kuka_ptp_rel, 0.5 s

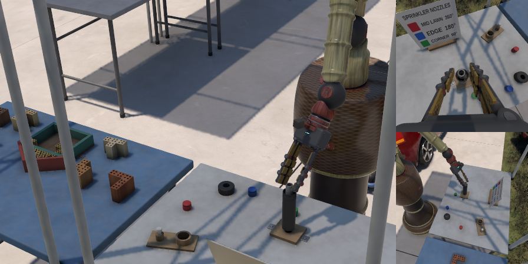R joints -12 -9 71 80 -73 20 -79, 644 45 995, 56 -21 -81, -37 -93 -2, 42. Torso joints 299. Camera 2031 598 2070, -73 -45 -52, -50 86 -5

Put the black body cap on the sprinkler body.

PTP_REL {A1 0.20, A2 -2.52, A3 -2.85, A4 3.62, A5 7.25, A6 0.44, A7 -6.95}
GRIP(76.4)
